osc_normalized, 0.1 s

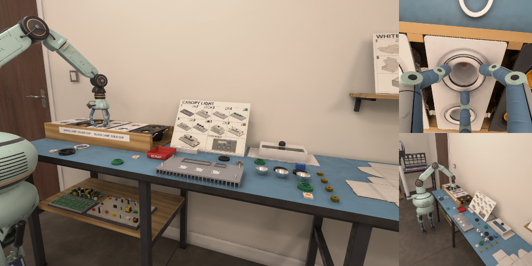R -186 -528 911, 0 0 -100, 89 -45 0, 56, tips 0 -36 146, 30 17 146, -32 18 146. Base. Camera -1104 465 1150, 29 -93 -22, -95 -30 3

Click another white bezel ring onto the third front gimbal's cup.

[0.000, -0.001, -0.028, 0.000, 0.000, 0.000, 0.42, 0.000, 0.000, 0.000, 0.000, 0.000, 0.000, 0.000, 0.000, 0.000, 0.000, 0.000, 0.000]
